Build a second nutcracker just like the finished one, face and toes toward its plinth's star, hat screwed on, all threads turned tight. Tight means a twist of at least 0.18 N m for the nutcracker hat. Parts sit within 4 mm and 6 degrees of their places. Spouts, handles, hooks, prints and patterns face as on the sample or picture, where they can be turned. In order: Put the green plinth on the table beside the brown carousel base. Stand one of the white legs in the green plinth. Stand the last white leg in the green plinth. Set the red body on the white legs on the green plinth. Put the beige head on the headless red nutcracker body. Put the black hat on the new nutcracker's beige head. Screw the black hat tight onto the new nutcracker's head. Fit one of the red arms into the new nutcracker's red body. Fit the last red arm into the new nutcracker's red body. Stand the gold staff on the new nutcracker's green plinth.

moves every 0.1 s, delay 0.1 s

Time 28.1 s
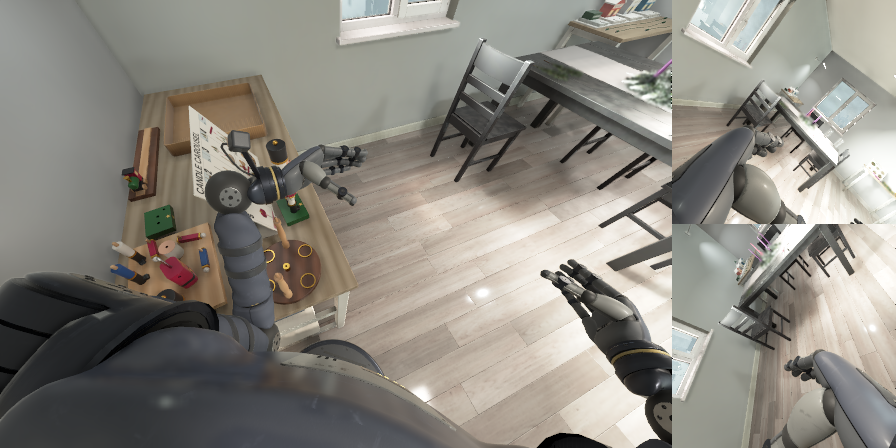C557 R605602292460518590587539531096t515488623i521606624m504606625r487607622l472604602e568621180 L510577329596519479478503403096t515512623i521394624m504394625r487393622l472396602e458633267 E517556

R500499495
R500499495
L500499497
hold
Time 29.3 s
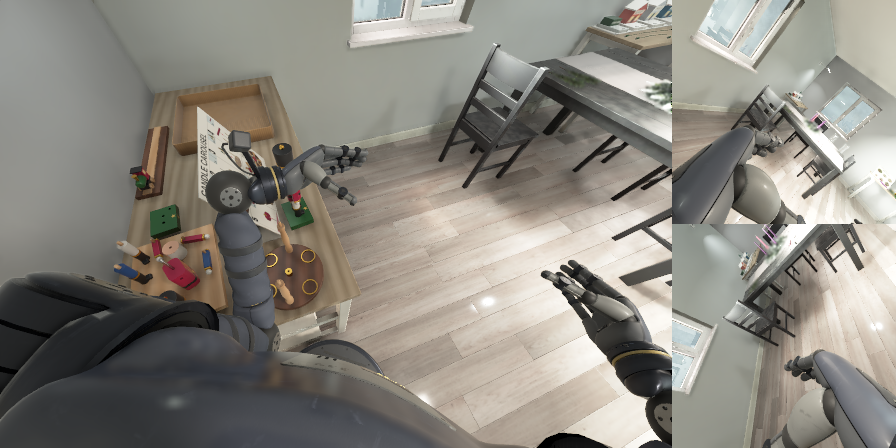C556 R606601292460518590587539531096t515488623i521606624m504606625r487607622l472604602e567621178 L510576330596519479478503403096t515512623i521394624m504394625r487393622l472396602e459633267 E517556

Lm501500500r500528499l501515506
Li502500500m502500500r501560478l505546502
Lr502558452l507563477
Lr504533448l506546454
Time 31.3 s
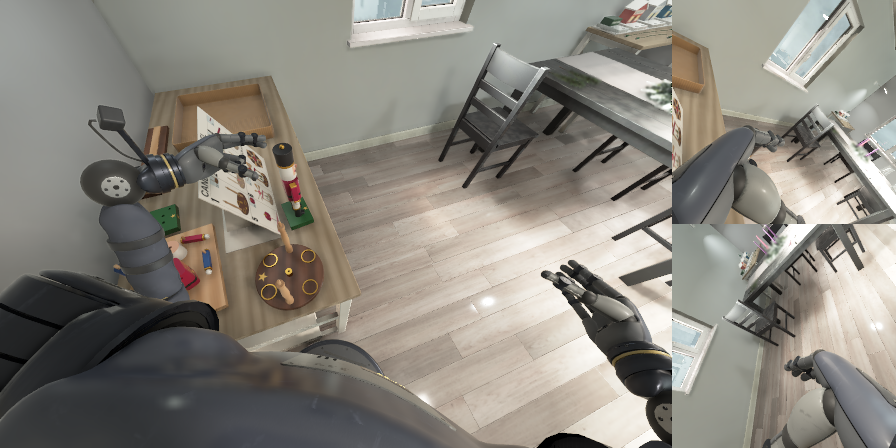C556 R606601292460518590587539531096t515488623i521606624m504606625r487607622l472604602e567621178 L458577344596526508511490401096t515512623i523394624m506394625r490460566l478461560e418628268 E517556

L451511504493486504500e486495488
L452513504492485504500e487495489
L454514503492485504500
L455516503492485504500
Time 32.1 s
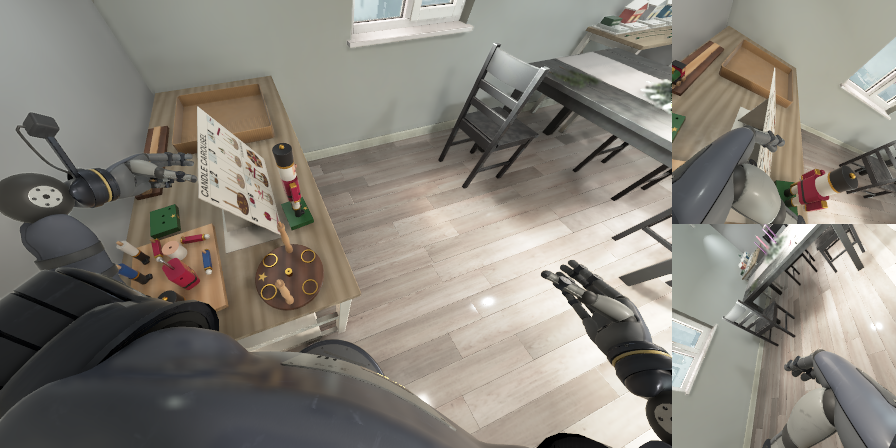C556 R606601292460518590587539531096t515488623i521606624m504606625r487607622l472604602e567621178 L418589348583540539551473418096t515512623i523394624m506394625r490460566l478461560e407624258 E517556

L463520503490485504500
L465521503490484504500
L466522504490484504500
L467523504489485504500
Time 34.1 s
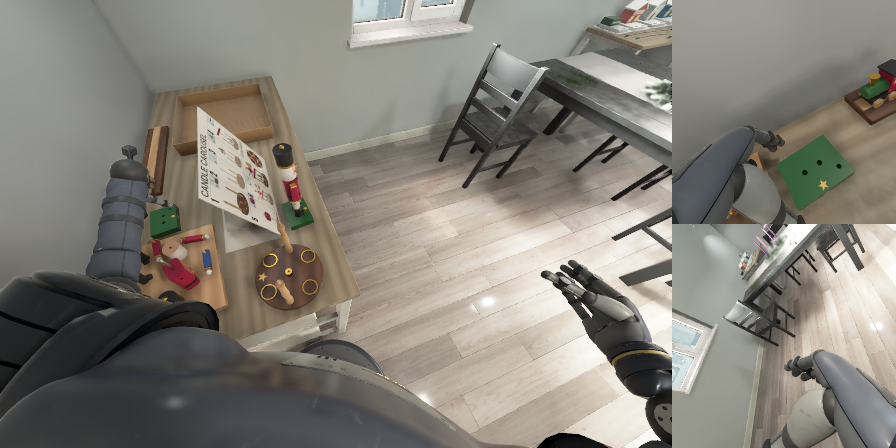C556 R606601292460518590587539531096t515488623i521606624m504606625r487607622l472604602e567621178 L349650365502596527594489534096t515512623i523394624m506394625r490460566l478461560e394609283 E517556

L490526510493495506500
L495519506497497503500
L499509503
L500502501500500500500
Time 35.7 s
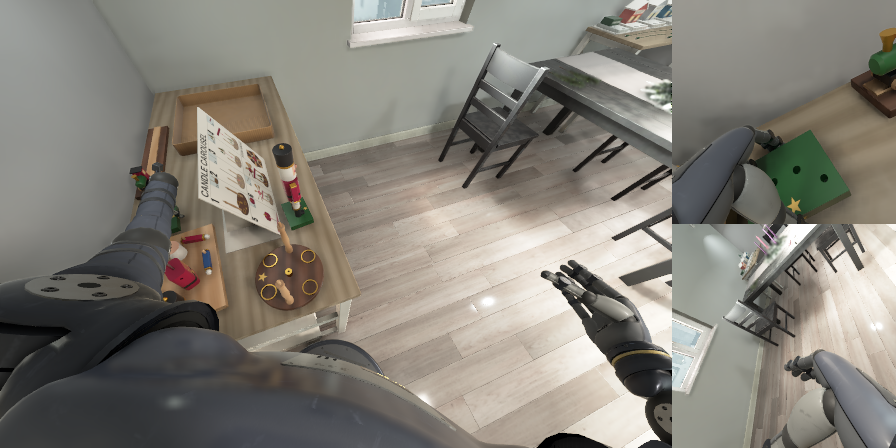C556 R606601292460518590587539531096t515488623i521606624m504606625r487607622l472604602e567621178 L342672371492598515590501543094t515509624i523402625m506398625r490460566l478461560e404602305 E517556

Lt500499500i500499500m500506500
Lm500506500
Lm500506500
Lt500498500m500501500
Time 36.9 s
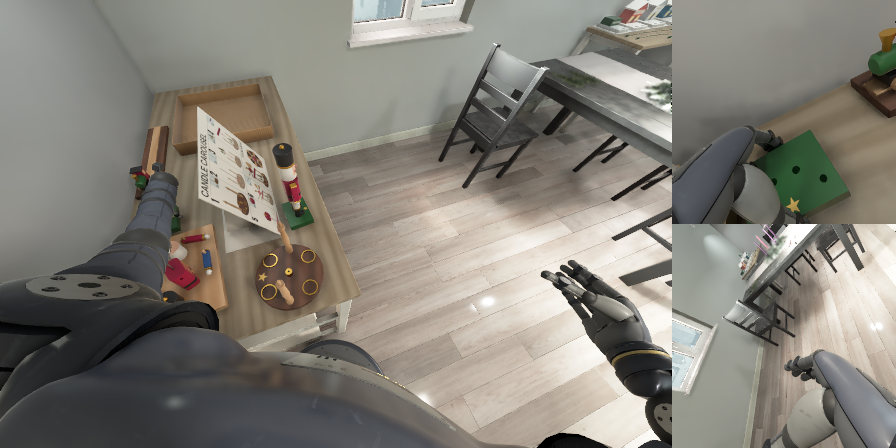C556 R606601292460518590587539531096t515488623i521606624m504606625r487607622l472604602e567621178 L343672371492599515590501543084t515503625i524404626m506404625r490460561l479461555e404603304 E517556

L499486500r500499497l500500498
L499489499
Ll500499498
hold
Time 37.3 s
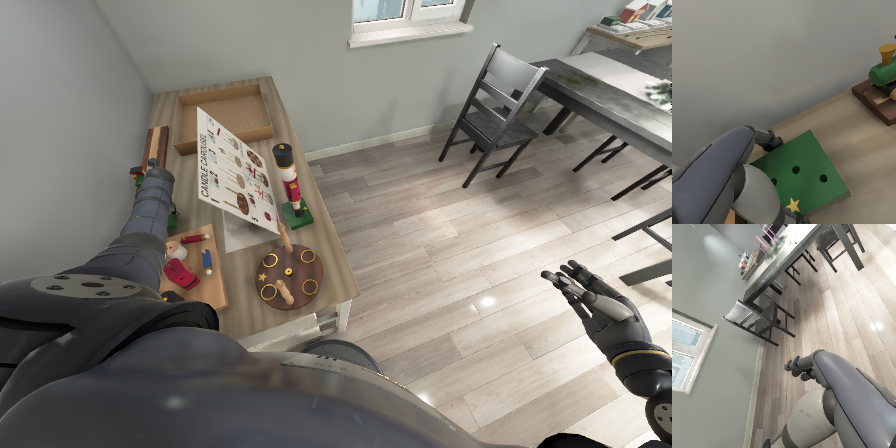C556 R606601292460518590587539531096t515488623i521606624m504606625r487607622l472604602e567621178 L342667371492598515590501543084t515503625i524404626m506404625r491459558l479460553e402603302 E517556

Li500509501r499499499
L501498500500501499500
L502490499500503499500r499499499l500499499
L503481497501506499500
L505476494502511499500
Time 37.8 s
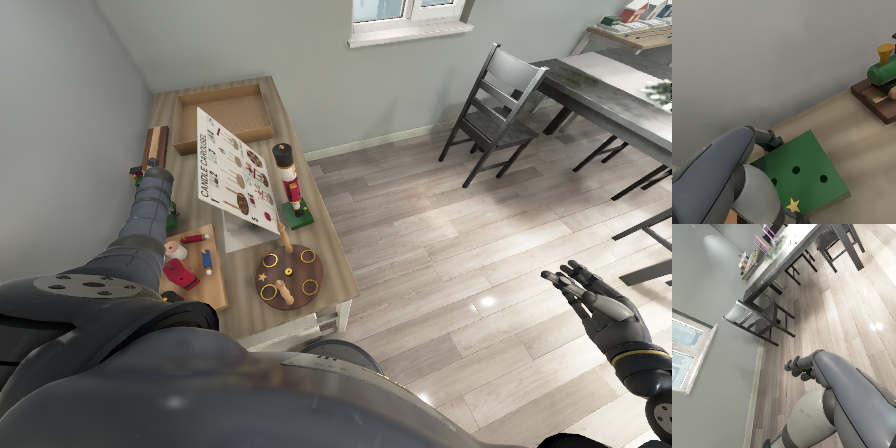C556 R606601292460518590587539531096t515488623i521606624m504606625r487607622l472604602e567621178 L343666371493599515591500541084t515503624i524404626m506404625r490458557l478459552e401604300 E517556

L508475491502515498500
L511475490502517497500
L513475491502518497500e482501465
L514476491502518497500
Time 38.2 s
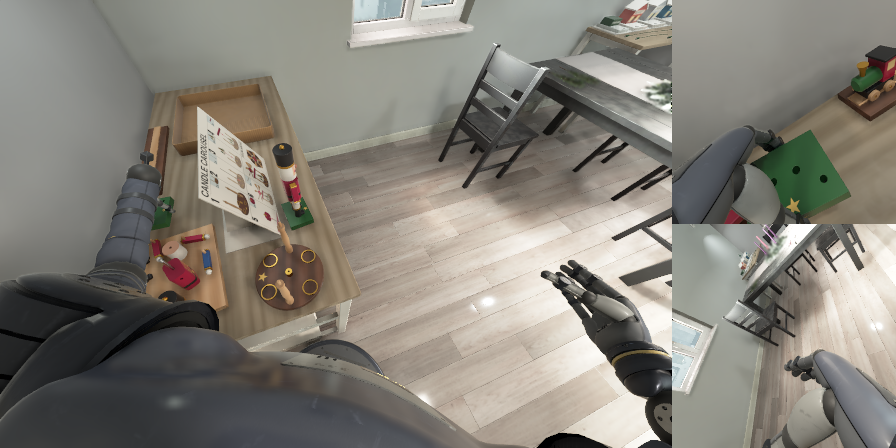C556 R606601292460518590587539531096t515488623i521606624m504606625r487607622l472604602e567621178 L346656368499598519598497522084t515503624i524404626m506404625r490458556l478458551e394608286 E517556

L515476490502518498500
L516478489502518498500
L517479489502518498500
L519480488503518498500
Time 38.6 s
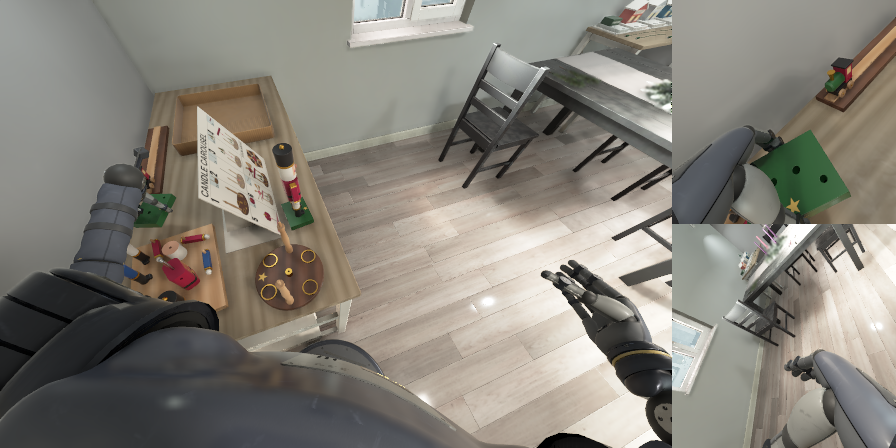C556 R606601292460518590587539531096t515488623i521606624m504606625r487607622l472604602e567621178 L352646364507598521600494498084t515503624i524404626m506404625r490458556l478458551e388607272 E517556

L521481487503517498500
L524483486502517499500
L527484485502518499500e497499473
L530486483502518499500e499499471
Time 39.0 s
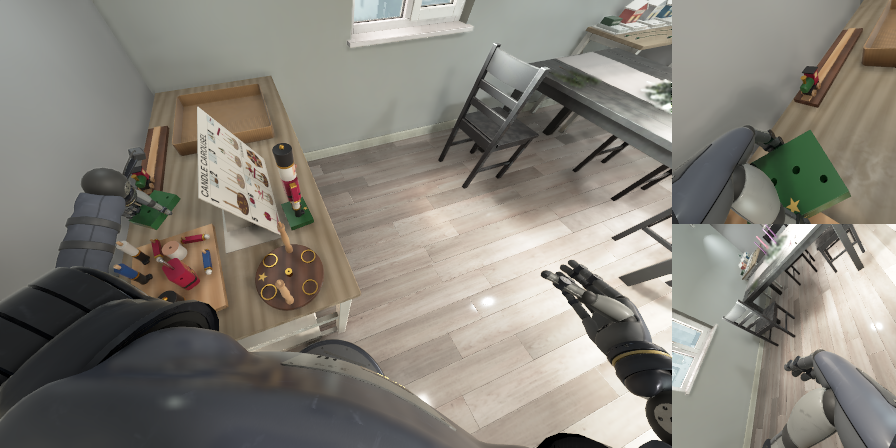C556 R606601292460518590587539531096t515488623i521606624m504606625r487607622l472604602e567621178 L361638359515597522595492471084t515503624i524404626m506404625r490458556l478458551e387607260 E517556

L533489481503517500500e502501471
L536493479502517501500t502482502r500499500
L540497478502516501500
L542501476502515501500
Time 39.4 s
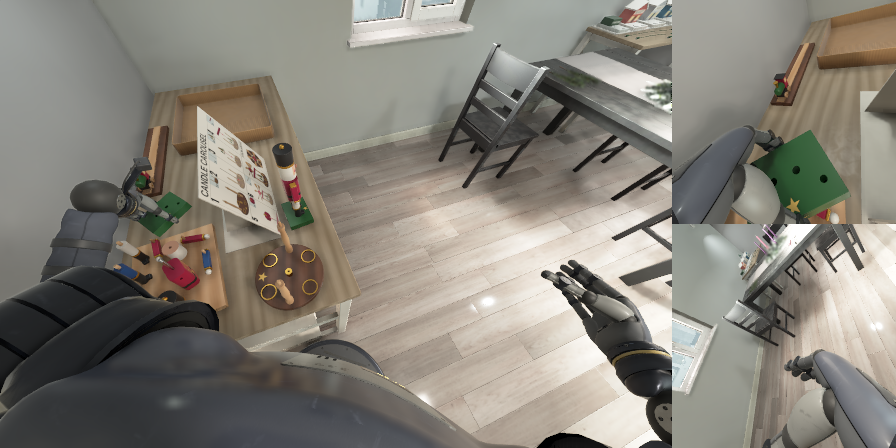C556 R606601292460518590587539531096t515488623i521606624m504606625r487607622l472604602e567621178 L377632349520596520583494444084t515503624i524404626m506404625r490458556l478458551e387607248 E517556

L543506474501513502500
L543511474500510503500e512501470
L541516473499508503500
L539520473499507504500t500482501
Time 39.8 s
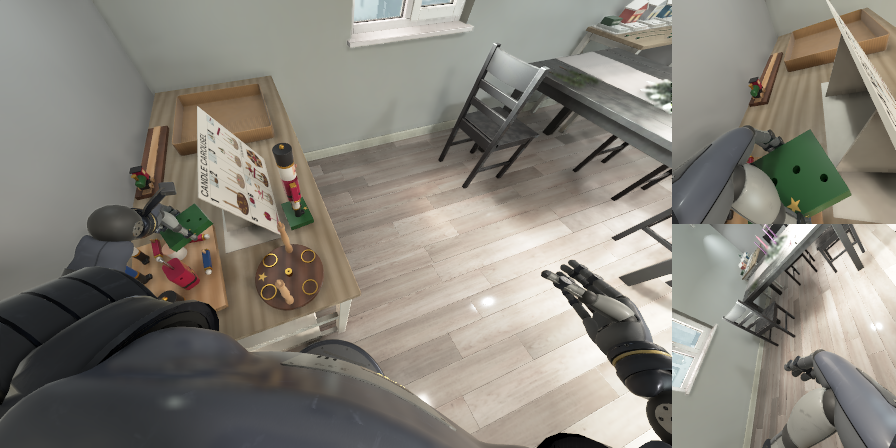C556 R606601292460518590587539531096t515488623i521606624m504606625r487607622l472604602e567621178 L396635338520596518570498429084t516503625i524404626m506404625r490457556l478458551e392609234 E517556

L537523472499505504500
L533525472498503504500
L528525473497502504500
L521521478498501503500e517501480
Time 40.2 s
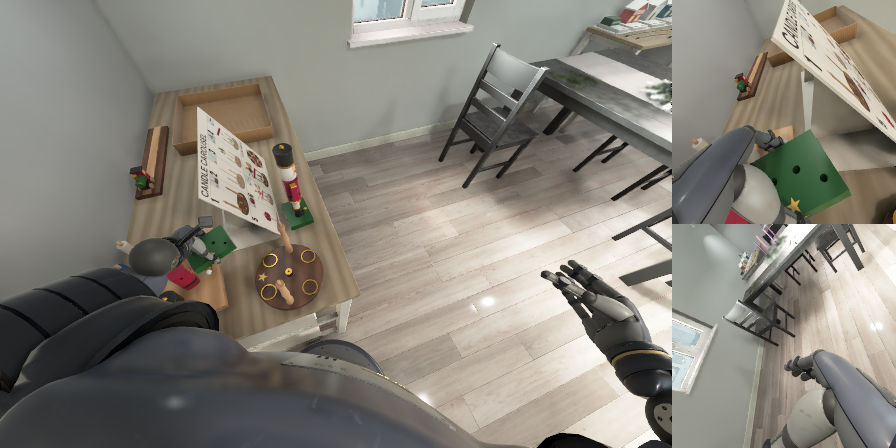C556 R606601292460518590587539531096t515488623i521606624m504606625r487607622l472604602e567621178 L411645326515598514565501424084t516503625i524404626m506404625r490457556l478458551e402611222 E517556

L514515485499500502500e512500486
L506508492e507500493
L501502498499500500500e502500498
Le499499501
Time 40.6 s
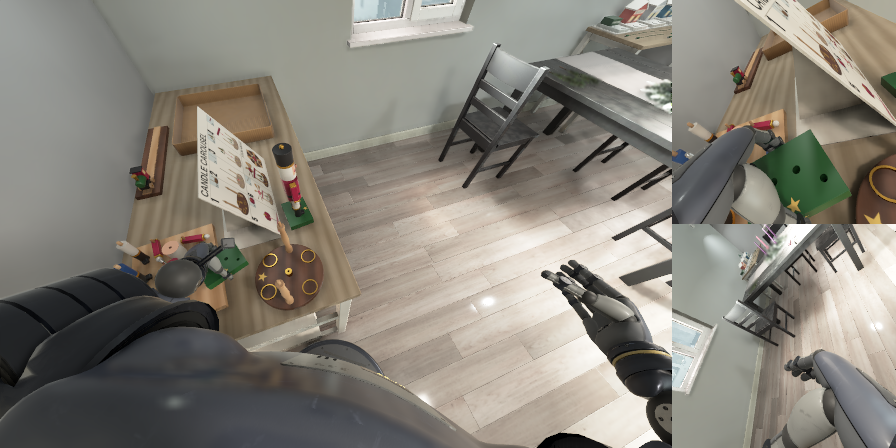C556 R606601292460518590587539531096t515488623i521606624m504606625r487607622l472604602e567621178 L418652319512599513564502423084t516503624i524404626m506404625r490457556l478458551e408612215 E517556

L500500500
hold
L502500500t499482501
L509502502
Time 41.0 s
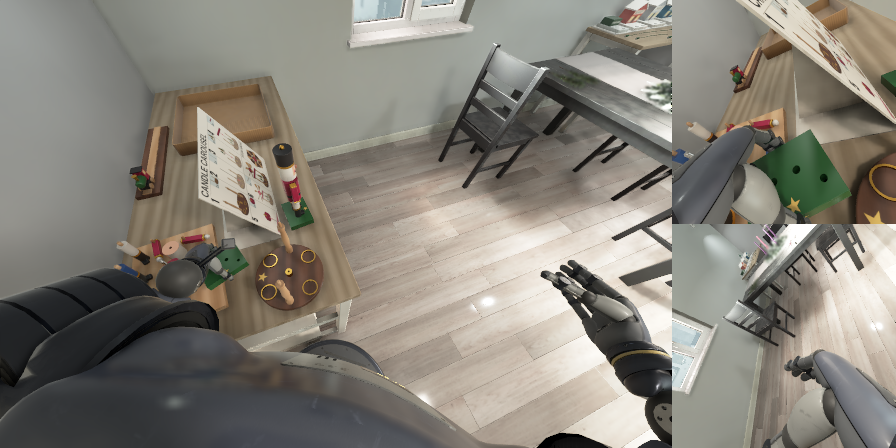C556 R606601292460518590587539531096t515488623i521606624m504606625r487607622l472604602e567621178 L418652319512599512564501423084t516503624i524404626m506404625r490457556l478458551e408612215 E517556

L516504503
L513503503
L505501501
hold
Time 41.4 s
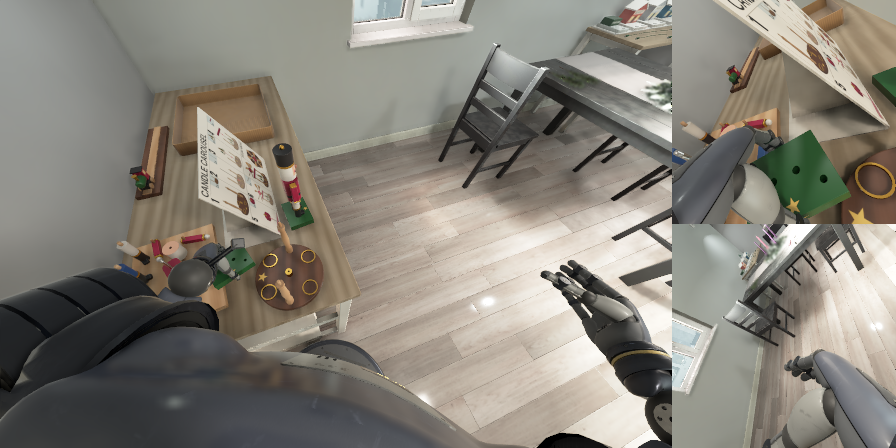C556 R606602292460518590587539531096t515488623i521606624m504606625r487607622l472604602e567621178 L423654320512599512564502423084t515503624i524404626m506404625r490457556l478458551e411615217 E517556

hold
hold
hold
L501499500
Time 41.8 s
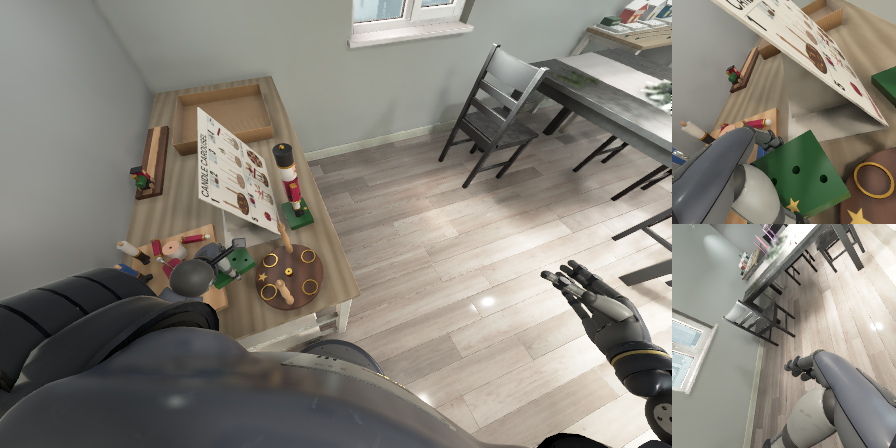C556 R606601292460518590587539531096t515488623i521606624m504606625r487607622l472604602e567621178 L423654320512599512564501423084t515503624i524404626m506404625r490457556l478458551e411615217 E517556

hold
L501500501 B500500502
R499500501 B500500503
R499500502 B500500504
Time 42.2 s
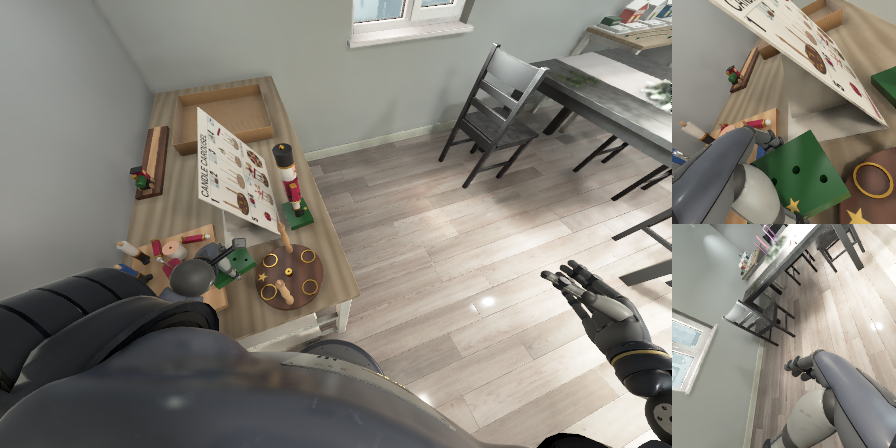C556 R606601292460518590587539531096t515488623i521606624m504606625r487607622l472604602e567621178 L423654320512599512564501423084t515503624i524404626m506404625r490457556l478458551e411615217 E517556

R499500502500499500500 L501499501 B500500505
R499500502 L503499502500501500500t501482502 B500500506
L504499502 B500500506
R499500501 L504500503500501500500 B500500507
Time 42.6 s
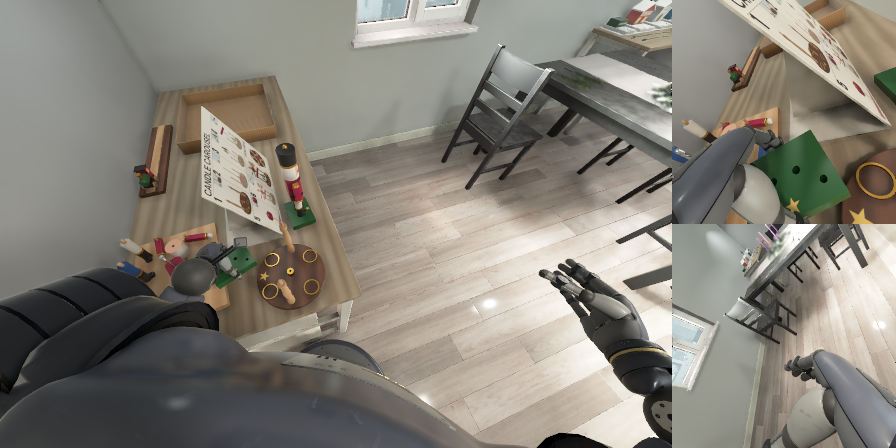C556 R605602292459518590587539532096t515488623i521606624m504606625r487607622l472604602e568621179 L424654320512599512564501423084t515503624i524404626m506404625r490457556l478458551e411615218 E517556

R499500501 L504500503500501500500 B499500508
R499499502 L504499503500502500500 B499500509
R499499502500499500500 L505499503 B500500510
R499500502 L506499504500501500500 B500500511
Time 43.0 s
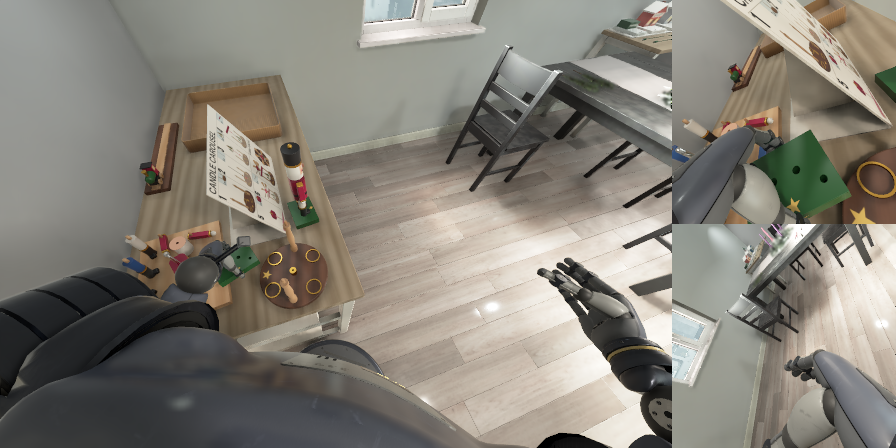C556 R605602293459518590587539531096t515488623i521606624m504606625r487607622l472604602e568622180 L425654322512599511562501422084t515503625i524404626m506404625r490457556l478458551e411616219 E517556

L507500505500502500500 B500500511
R500500501 L507500505 B500500512
R499500501 L508500505500502500500e497503507 B500500513
L508499506500503500500 B500500513
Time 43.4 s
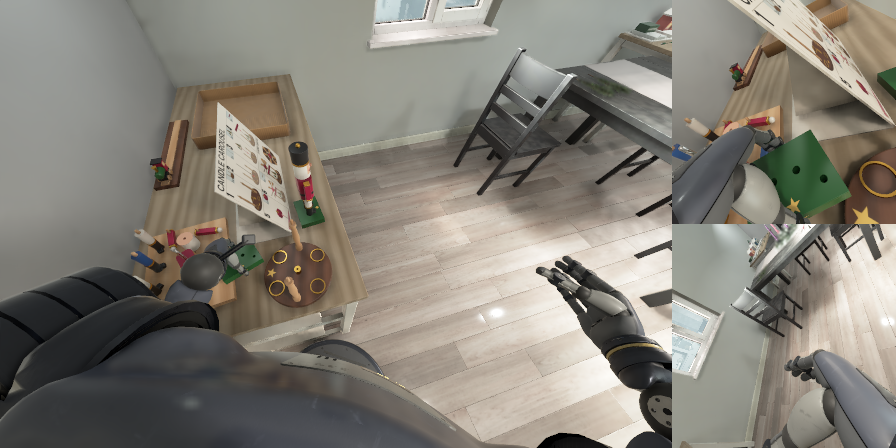C556 R604601294459518589586539532096t515488623i521606624m504606625r487607622l472604602e568622180 L428654323512599511560502420084t515503625i524404626m506404625r490457556l478458551e412618222 E517556

R499500501 L509499506500503500500 B500500514
R499500501500499500500 L510500506500503500500 B500500515
R499500501 L510500506500503500500 B500500516
R499500501 L510499506500503500500 B500500517
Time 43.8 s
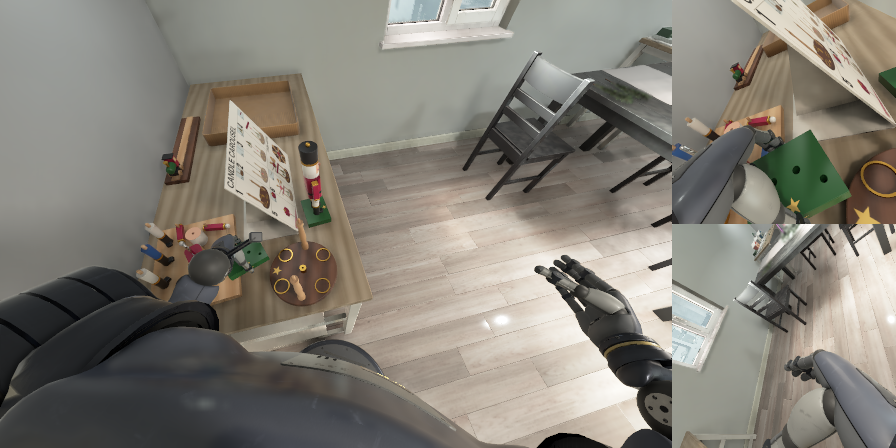C556 R604601294458518589586539533096t515488623i521606624m504606625r487607622l472604602e569622180 L432654326512599511557502418084t515503625i524404626m506404625r490457556l478458551e411620225 E517556

L511499507500503500500 B500500517
R499500501 L512499507501503500500 B499500518
L513500507500503500500 B499500518
R499499501 L513499507500504500500 B500500520
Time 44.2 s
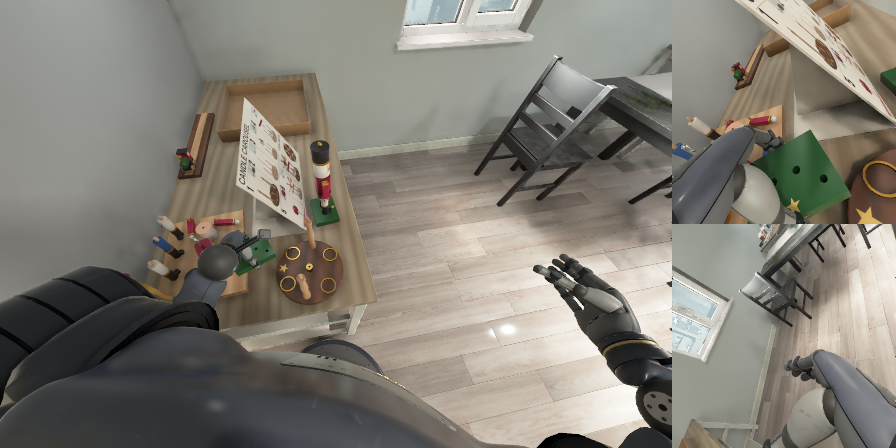C556 R603602295458518589586539533096t515488623i521606624m504606625r487607622l472604602e569622181 L437654329513599510553502415084t515503625i524404626m506404625r490457556l478458551e412622229 E517556

R499499502500499500500 L513499507500504500500 B500500520
L514500508500504499500 B500500520
L516500507500504499500 B500500520
R500500500 L516499507500504500500 B500500521
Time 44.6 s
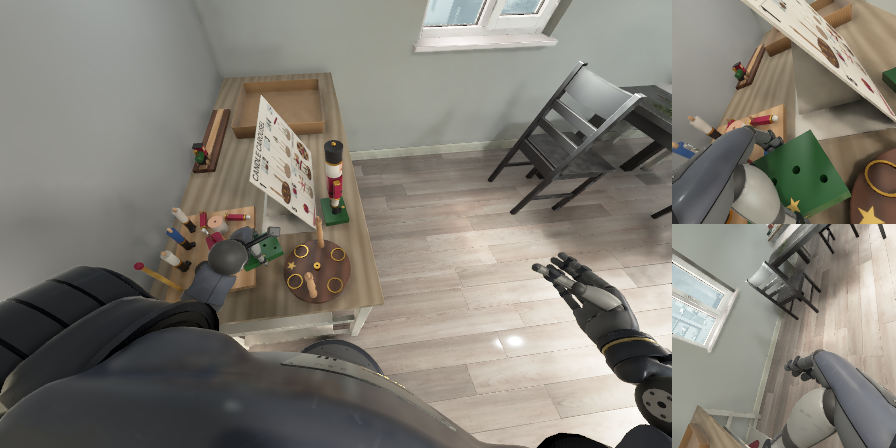C556 R603601295457518588586539534096t515488623i521606624m504606625r487607622l472604602e569622181 L443654332514599509548502412084t515503625i524404626m506404625r490457556l478458551e414624234 E517556

L516499507500504500500 B500500522
R499500501 L516499507500504500500 B500500522
L516500507500504500500 B499500522
L517500507500504500500t502482501e503504513 B499500523
